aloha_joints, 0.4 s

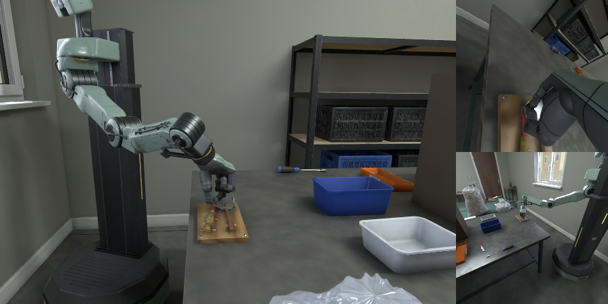R joints -61 62 41 38 -102 -98, 315 675 32, 5 14 -99, -96 27 -1, 0, tips 22 43 128, 25 67 130, 8 54 76, -13 51 68. Torso joints 415. Base. Camera 1058 904 361, -94 -26 -22, -26 96 1
[-1.066, 1.080, 0.724, 0.664, -1.776, -1.706, 0.00, 0.022, 0.043, 0.128, 0.025, 0.067, 0.130, 0.008, 0.054, 0.076, -0.013, 0.051, 0.068, 0.415, 0.000, 0.000, 0.000]

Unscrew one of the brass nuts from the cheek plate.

[-1.053, 0.883, 1.107, 0.659, -1.674, -1.254, 0.02, 0.023, 0.039, 0.129, 0.025, 0.070, 0.130, 0.008, 0.054, 0.076, -0.013, 0.051, 0.068, 0.415, 0.000, 0.000, 0.000]
